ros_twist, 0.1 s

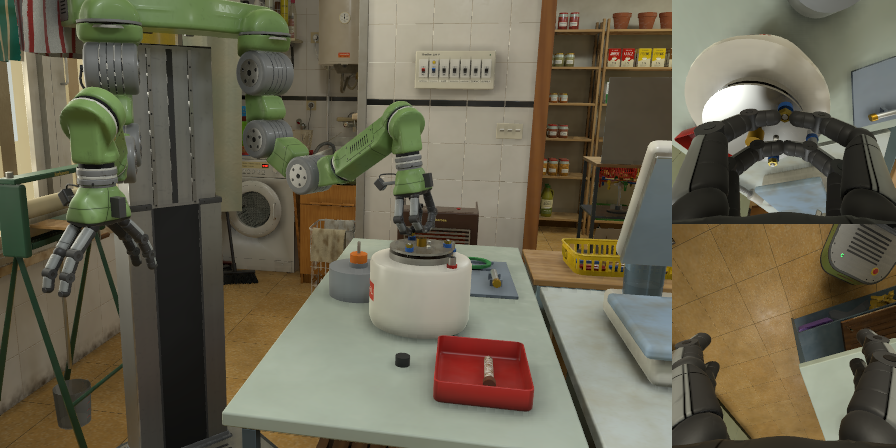R 511 -379 206, 0 -1 -100, -38 92 -1, 126, tips 19 -86 139, 18 86 140, -18 86 139, -18 -86 139. L 553 302 191, 18 6 -98, -33 95 0, 7, tips 18 12 130, 18 -11 131, -18 -6 129, -18 6 129. Base. Camera 1479 -674 503, -76 61 -21, 62 78 1

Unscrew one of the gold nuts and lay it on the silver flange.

right_twist: {linear: {x: 0.000, y: 0.000, z: 0.000}, angular: {x: 0.00, y: 0.00, z: 0.00}}
right_gripper: {position: 0.126}
right_thumb: {thumb_x: 0.000, thumb_y: 0.000, thumb_z: 0.000}
right_index: {index_x: 0.000, index_y: 0.000, index_z: 0.000}
right_middle: {middle_x: 0.000, middle_y: 0.000, middle_z: 0.000}
right_ring: {ring_x: 0.000, ring_y: 0.000, ring_z: 0.000}
left_twist: {linear: {x: -0.022, y: 0.025, z: 0.001}, angular: {x: 0.00, y: -0.01, z: 2.04}}
left_gripper: {position: 0.000}
left_thumb: {thumb_x: 0.000, thumb_y: 0.000, thumb_z: 0.000}
left_index: {index_x: 0.000, index_y: 0.000, index_z: 0.000}
left_middle: {middle_x: 0.000, middle_y: 0.000, middle_z: 0.000}
left_ring: {ring_x: 0.000, ring_y: 0.000, ring_z: 0.000}
cmd_vel: {linear: {x: 0.000, y: 0.000}, angular: {z: 0.00}}
